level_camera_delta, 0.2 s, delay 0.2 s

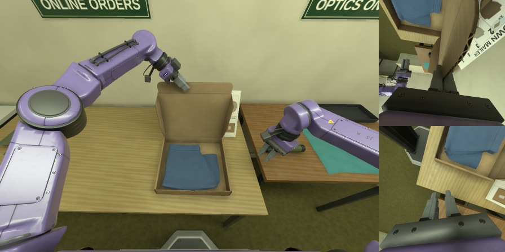R 298 489 281, -16 98 -9, -48 0 88, 20. L -16 332 527, 65 76 1, 2 -3 100, 7. Base. Head 0 48. Camera 742, 0 74 67, 100 0 0

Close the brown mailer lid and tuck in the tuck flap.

R500500500 L499502491527500500499 B500500500
